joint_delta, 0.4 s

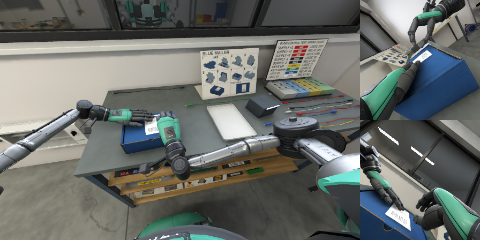R joints 65 37 -104 124 140 86 -80, 467 -12 124, 81 10 -58, 57 8 82, 15, tips 15 32 125, 21 62 126, 4 62 125, -12 62 122, -27 64 110. L joints 61 39 -65 66 124 -64 -84, 542 115 30, 2 -35 -94, -3 93 -35, 30, tips 56 -104 75, 28 -143 97, 7 -154 101, -18 -145 98, -40 -123 85. Torso joints 290. Base. Head -12 41. Camera 115 -17 497, 68 -15 -71, -20 -98 2

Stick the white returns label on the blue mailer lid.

R553597497497559343551499t500500500i500501500m500500500r500500500l500500500 L506496490493486503513485t500500500i497503503m494507507r500501502 B500500500
